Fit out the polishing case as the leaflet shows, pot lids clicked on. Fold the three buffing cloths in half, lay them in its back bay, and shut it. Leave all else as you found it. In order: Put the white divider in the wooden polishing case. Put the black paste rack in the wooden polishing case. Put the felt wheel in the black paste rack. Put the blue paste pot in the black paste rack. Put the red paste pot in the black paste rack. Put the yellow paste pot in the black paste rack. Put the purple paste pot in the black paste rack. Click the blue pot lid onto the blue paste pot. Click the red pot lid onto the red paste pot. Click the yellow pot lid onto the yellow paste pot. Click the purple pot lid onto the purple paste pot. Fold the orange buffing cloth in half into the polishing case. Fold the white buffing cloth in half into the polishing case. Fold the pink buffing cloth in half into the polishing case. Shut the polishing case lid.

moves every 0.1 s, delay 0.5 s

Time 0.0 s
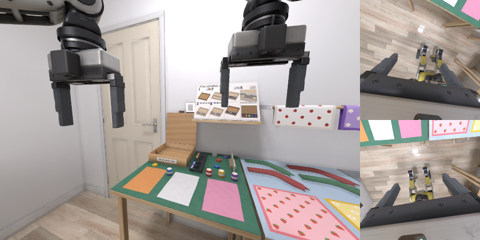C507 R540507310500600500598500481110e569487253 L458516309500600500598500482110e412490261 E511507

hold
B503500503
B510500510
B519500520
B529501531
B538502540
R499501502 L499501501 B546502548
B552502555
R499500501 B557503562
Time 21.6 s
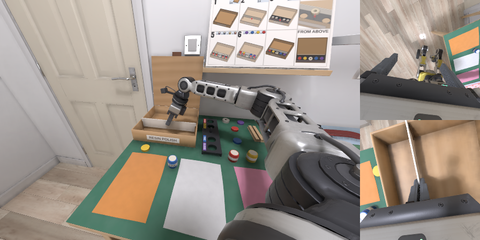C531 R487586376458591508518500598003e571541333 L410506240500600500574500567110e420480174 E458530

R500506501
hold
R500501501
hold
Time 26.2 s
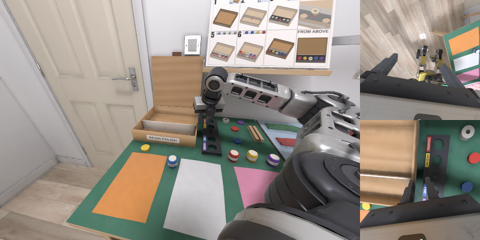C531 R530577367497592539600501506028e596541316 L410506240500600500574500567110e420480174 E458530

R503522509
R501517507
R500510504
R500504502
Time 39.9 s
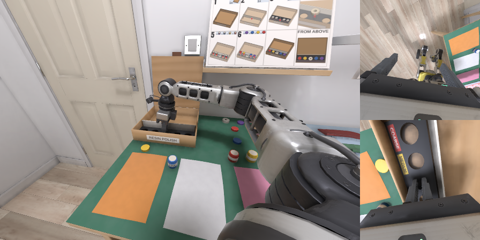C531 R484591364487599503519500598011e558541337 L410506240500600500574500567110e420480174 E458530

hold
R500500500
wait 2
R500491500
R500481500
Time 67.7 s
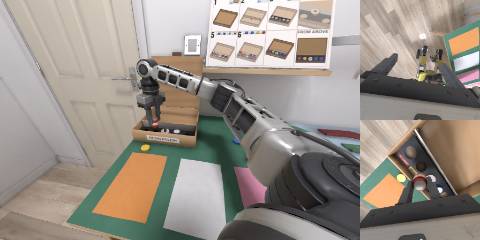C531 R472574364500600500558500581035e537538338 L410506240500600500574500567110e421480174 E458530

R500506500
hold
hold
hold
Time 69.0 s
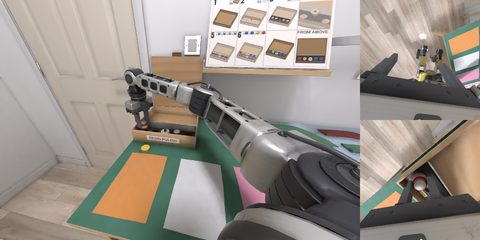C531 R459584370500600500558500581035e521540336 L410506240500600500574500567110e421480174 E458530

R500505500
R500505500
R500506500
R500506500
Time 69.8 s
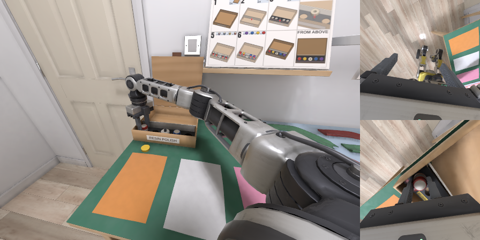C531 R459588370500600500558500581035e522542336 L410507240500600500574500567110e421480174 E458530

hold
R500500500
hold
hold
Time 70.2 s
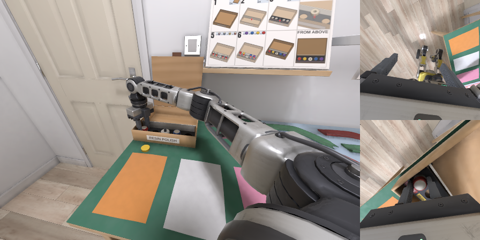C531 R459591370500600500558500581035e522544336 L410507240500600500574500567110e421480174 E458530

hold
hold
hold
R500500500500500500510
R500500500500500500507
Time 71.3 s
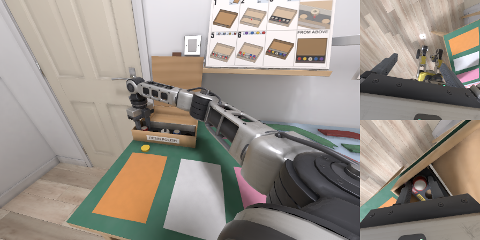C531 R459591370500600500558500581042e522544336 L410506240500600500574500567110e421480174 E458530

R503475499
R508473497500500500503
R523481492
R539492486
R546498484
R547500484e552502501
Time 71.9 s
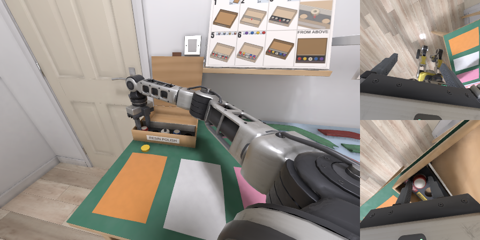C531 R459588370500600500558500581042e522543336 L410507240500600500574500567110e421480174 E458530

R547501483
R547501483499501500503
R547501484
R547501483
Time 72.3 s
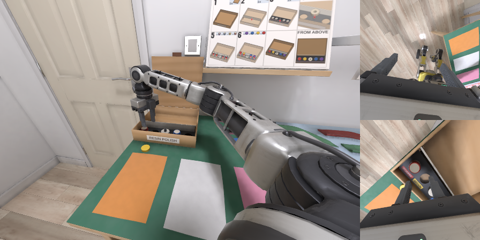C531 R469580366500600501558500581045e533541338 L410507240500600500574500567110e421480174 E458530

R547501483
R547501483
R547501483499500499500
R547500484
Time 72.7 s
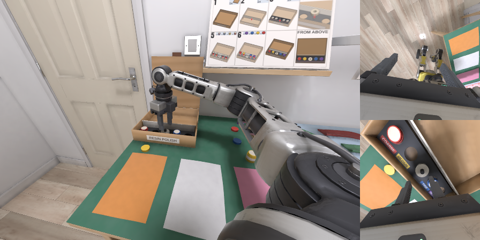C531 R489579359499600501558500581045e556542337 L410506240501600500574500567110e421480174 E458530

R547501484
R546501484
R546500484500500500503
R546500483e534497459
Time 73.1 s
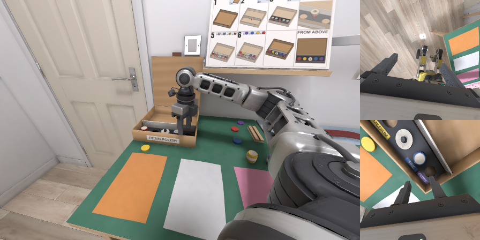C531 R510580352499600501559500581048e577542330 L410506240501600500574500567110e421480174 E458530

R546500483
R546501484
R547501484499500499500
R545501484
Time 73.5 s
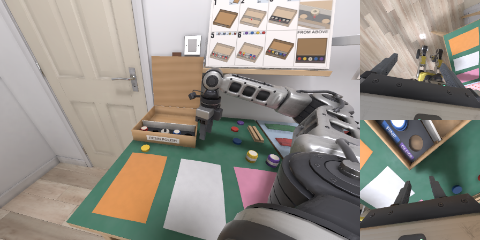C531 R531580344500600500559500581048e595541316 L410506240501600500574500567110e421480174 E458530

R538508487e512502460
R530516490e508504467
R519522495e504502479
R510525498e503501487
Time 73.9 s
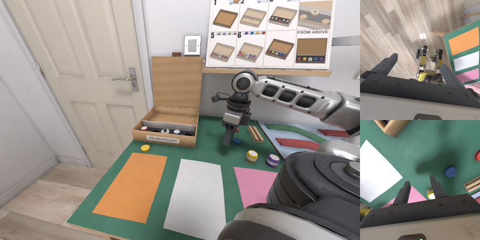C531 R551580337499600501559500581051e609539295 L410507240500600500574500567110e421480174 E458530

R505521499
R502514499
R501507499
hold
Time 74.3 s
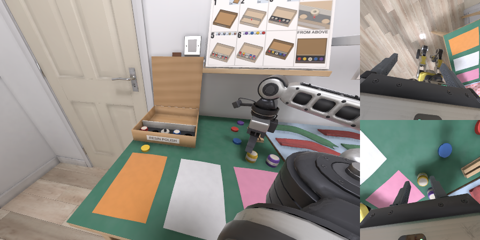C531 R569584331500600500559500581051e615540277 L410507240500600500574500567110e421480174 E458530

hold
R500500501500500500478
hold
hold
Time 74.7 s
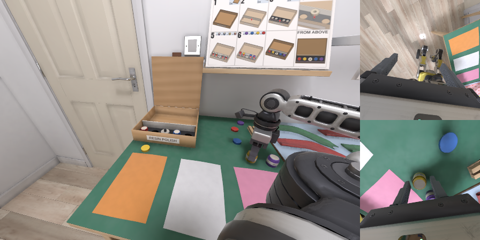C531 R571593330500600500559500581051e616540273 L410507240500600500574500567110e421480174 E458530

hold
hold
hold
R500491500
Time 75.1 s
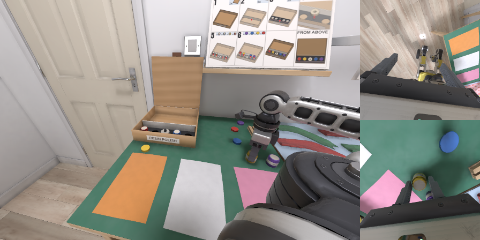C530 R572594330500600500559500581035e616540273 L410507240500600500574500567110e421480174 E458530

R500482500
R499474500
R497470501
R486472505e496489518
R474478510
R463488514
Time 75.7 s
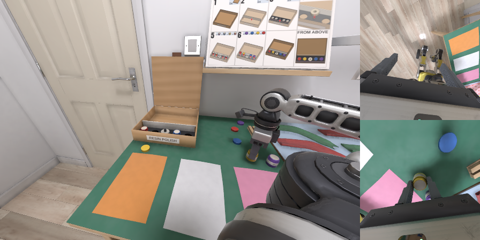C531 R572591330500600500559500581035e616540273 L410507240500600500574500567110e421480174 E458530

R457496516
R455500517
R455500517
R455500517
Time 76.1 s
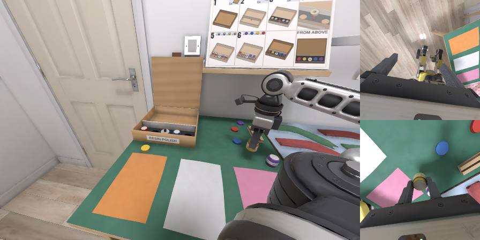C530 R567579332500600500559500581035e615537277 L411507240500600500574500567110e421480174 E458530

R455500517
R455500517
R455500517
R455500517
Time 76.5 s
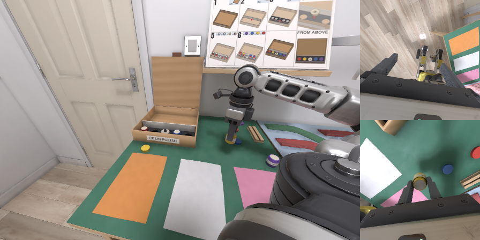C531 R548577339500600500559500581035e608537297 L411507240500600500574500567110e421480174 E458530

R455500517e459505529
R455500517e458502525
R455500517e457503521
R455500517e455503518
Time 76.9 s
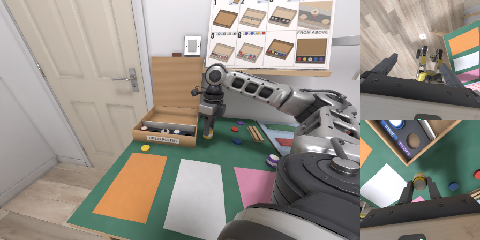C531 R528577347500600500559500581035e594541317 L410507240500600500574500567110e421480174 E458530

R455500517e456501514
R455500517e455497511
R455500517e455493508
R455500517e454494505
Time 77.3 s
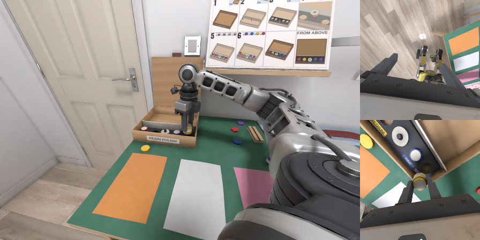C530 R508577354500600499559500581035e575543331 L410507240500600500574500567110e420480174 E458530

R457502516e454495500
R470510512
R485517507
R496517503
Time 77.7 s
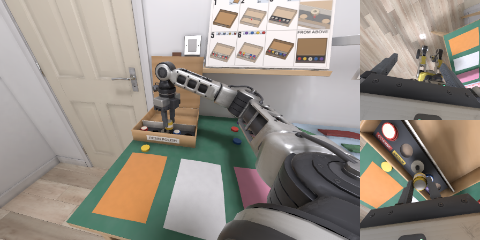C531 R488577362501600499559500581035e555544337 L411506240500600500574500567110e421480174 E458530

R499513501
hold
R501502500
hold
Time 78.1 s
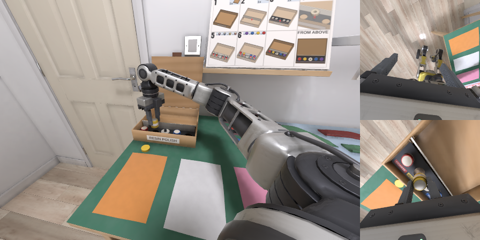C530 R472580368501600500559500581035e536542338 L410507240500600500574500567110e421480174 E458530

R500500500
hold
R501501499
R502502498
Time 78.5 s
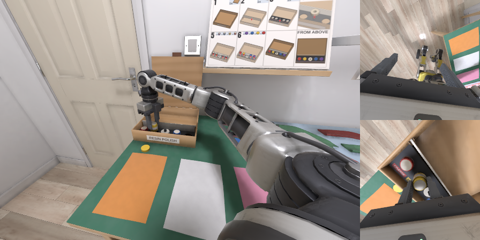C531 R471584368500600500559500581035e535544338 L410507240500600500574500567110e421480174 E458530

R501504498
R500505499
R500505499
R501505499
R501506500
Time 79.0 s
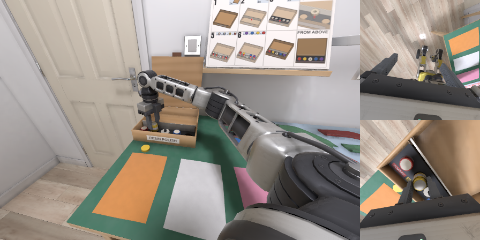C531 R472585368500600500559500581035e536544338 L410507240500600500574500567110e421480174 E458530

R500506500
R500506500
R500505500
R500505500
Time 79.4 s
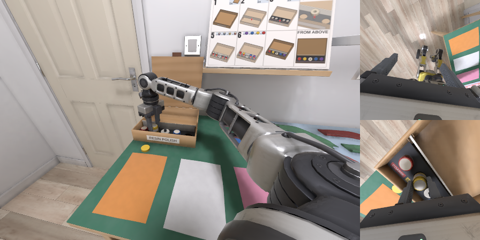C531 R472587367500600500559500581035e537546338 L410507240500600500574500567110e421480174 E458530

R500506500
R500506500
R500505500
R500503500
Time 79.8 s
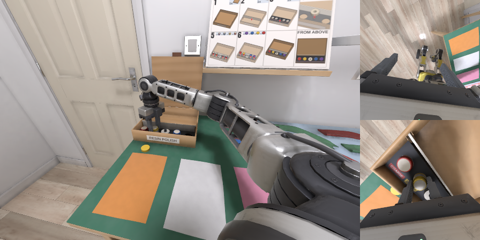C531 R472589367500600500559500581035e537547338 L410507240500600500574500567110e421480174 E458530

hold
R500500500
hold
hold
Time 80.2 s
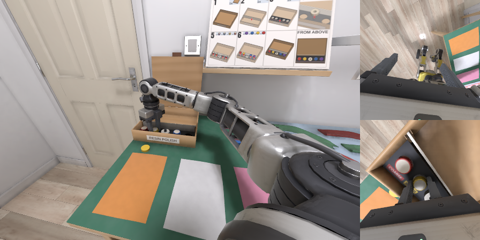C530 R472592367500600500559500581035e537548338 L410507240500600500574500567110e421480174 E458530

hold
hold
hold
R500500500500500500510
R500500500500500500507
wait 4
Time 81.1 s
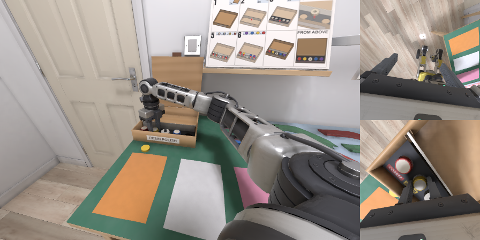C531 R472591367500600500559500581035e537548338 L410507240500600500574500567110e421480174 E458530

R500493500
R500485500
R502477499
R506473498500500500503
R521480493
R536490487
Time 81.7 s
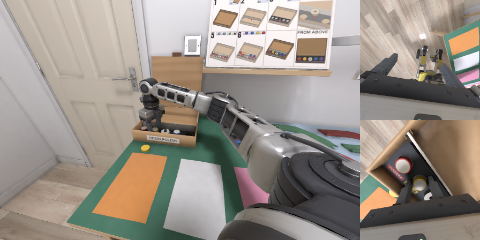C531 R472592367500600500559500581042e537548338 L410507240500600500574500567110e421480174 E458530

R543497485
R544499484
R544501483
R544500484
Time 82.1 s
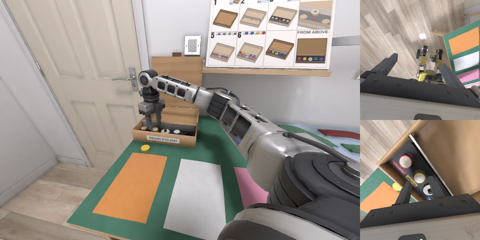C531 R473582367500600500559500581045e538544338 L410507240500600500574500567110e421480174 E458530

R545501484
R545501484499500500503
R544501484
R544500484
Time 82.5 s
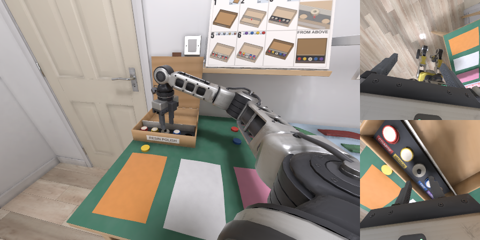C531 R491580360500600500559500581045e556545337 L410507240500600500574500567110e421480174 E458530

R544500484
R544500484
R544500484
R544500484e534490460
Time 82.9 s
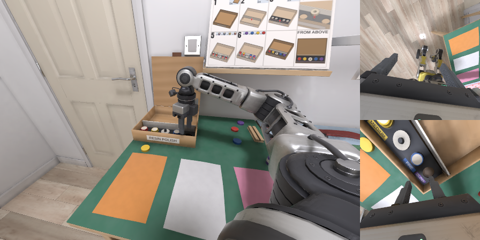C531 R511580353500600500559500581048e576545330 L410507240501600500574500567110e421480174 E458530

R544501484e530494458
R544501484500500500503
R544501484
R545500484
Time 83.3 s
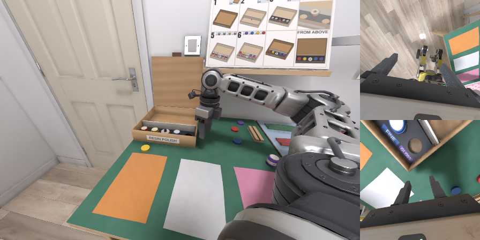C531 R530580346500600500559500581048e595541317 L410507240501600500574500567110e421480174 E458530

R544500484
R544500484e510502456
R544500484
R543502485
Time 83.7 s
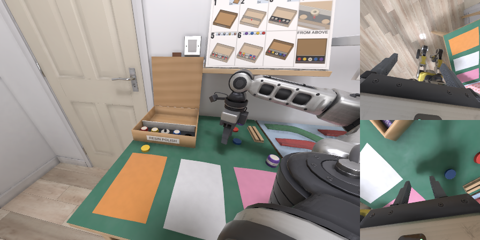C531 R550580339499600500559500581051e608537297 L411507240500600500574500567110e421480174 E458530

R536509488
R527517491
R516522495e500507486
R508524498
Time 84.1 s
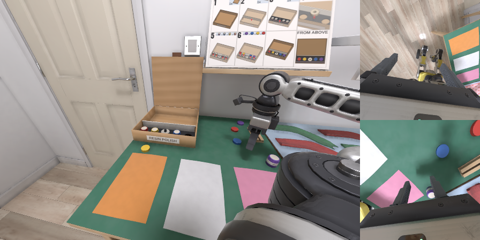C530 R570580332499600500559500581051e615536276 L410507240500600500574500567110e421480174 E458530

R504520500
R502513499
R501507499
R500502500
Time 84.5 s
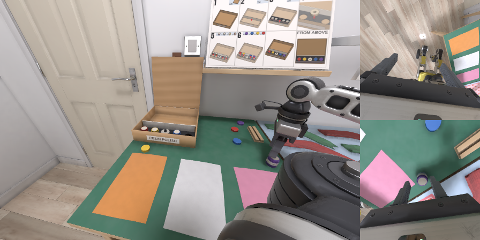C530 R586585326499600500559500581051e616537261 L410507240500600500574500567110e421480174 E458530

hold
R500500500500500500478
R500500500
hold
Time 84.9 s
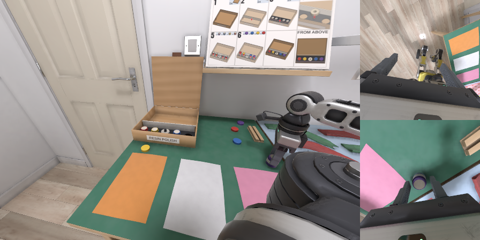C531 R588593325500600500559500581051e616539258 L410507240500600500574500567110e421480174 E458530

hold
hold
hold
R500491500
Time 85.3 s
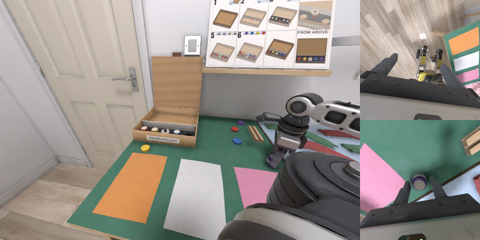C531 R588594325500600500559500581037e616539258 L410507240500600500574500567110e421480174 E458530

R500482500
R500474500
R498469501e500496505
R491468504e500496513
R482472509e500493521
R470483514
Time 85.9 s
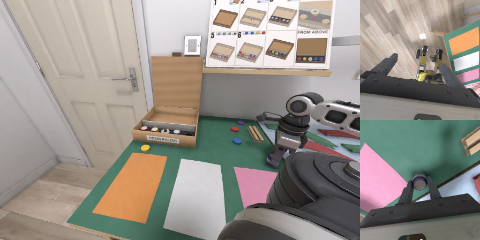C531 R588592325500600500559500581035e616538258 L410507240500600500574500567110e421480174 E458530

R460494518e496486538
R456499520e493486542
R455500520e490495546
R455501520e487502548
